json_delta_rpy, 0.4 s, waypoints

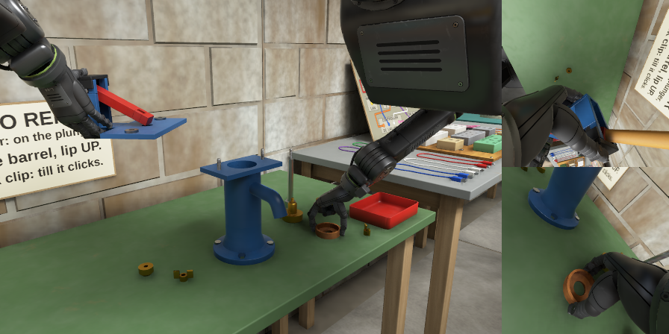R 427 -157 14, 0 0 -100, 88 48 0, 54, tips 13 6 105, 20 73 105, 5 73 105, -9 34 48, -18 35 43. L 517 334 349, 75 -66 -7, 12 3 99, 81, tips 13 10 103, 19 -95 102, 4 -94 105, -10 -96 100, -24 -82 89. Base. Camera -193 462 414, 81 -52 -27, -55 -84 -2

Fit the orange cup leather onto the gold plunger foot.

{"right": {"position": {"x": -0.4, "y": -0.7, "z": 23.9}, "rotation": {"roll": 0.0, "pitch": -0.1, "yaw": 0.0}, "grip": 0.48, "thumb": {"thumb_x": 0.8, "thumb_y": 11.7, "thumb_z": -1.2}, "index": {"index_x": -0.9, "index_y": -5.6, "index_z": 0.0}, "middle": {"middle_x": -0.1, "middle_y": -6.3, "middle_z": -0.9}, "ring": {"ring_x": 0.0, "ring_y": 1.0, "ring_z": -1.0}, "little": {"little_x": 0.3, "little_y": 0.1, "little_z": -0.2}}, "left": {"position": {"x": -1.1, "y": -1.0, "z": 3.3}, "rotation": {"roll": -1.2, "pitch": 0.6, "yaw": 0.0}, "grip": 0.96, "thumb": {"thumb_x": 3.2, "thumb_y": -43.0, "thumb_z": 0.0}, "index": {"index_x": -2.7, "index_y": 47.3, "index_z": 4.2}, "middle": {"middle_x": 0.5, "middle_y": 32.0, "middle_z": -0.2}, "ring": {"ring_x": -0.2, "ring_y": 22.5, "ring_z": 4.8}}, "base": {"forward": 0.1, "left": -0.2, "turn_left": 0.0}}
